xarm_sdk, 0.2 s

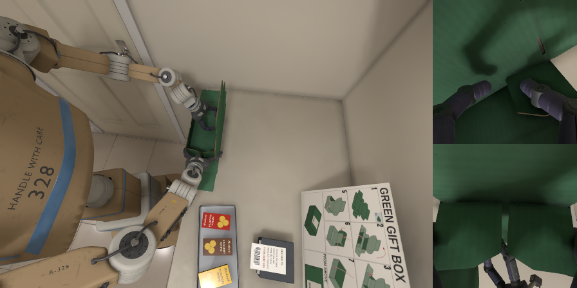R 438 112 873, 22 71 -67, -96 29 0, 126, tips 0 -79 142, 0 78 143. L 511 243 873, 48 -14 -87, 68 68 27, 32, tips 0 26 145, 0 -23 145. Base. Camera 475 -223 1670, 3 41 -91, 99 -16 -4
right.set_servo_cartesian([437.9, 111.8, 873.3, -179.9, 48.0, -106.8])
right.set_gripper_position(850)
right.move_thumb(0.0, -79.5, 142.3)
right.move_index(0.0, 78.3, 143.1)
left.set_servo_cartesian([511.1, 243.4, 873.0, 163.0, 25.0, 127.8])
left.set_gripper_position(219)
left.move_thumb(0.0, 26.0, 145.3)
left.move_index(0.0, -23.0, 145.5)
base.move(0.0, 0.0, 0.0)

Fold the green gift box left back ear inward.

right.set_servo_cartesian([437.1, 112.1, 873.0, -179.9, 48.0, -106.6])
right.move_thumb(0.0, -66.8, 147.7)
right.move_index(0.0, 59.7, 149.4)
left.set_servo_cartesian([504.7, 256.0, 874.1, 162.9, 25.1, 127.7])
left.set_gripper_position(270)
left.move_thumb(0.0, 29.1, 146.4)
left.move_index(0.0, -28.1, 146.1)
base.move(-0.1, -0.2, 0.0)
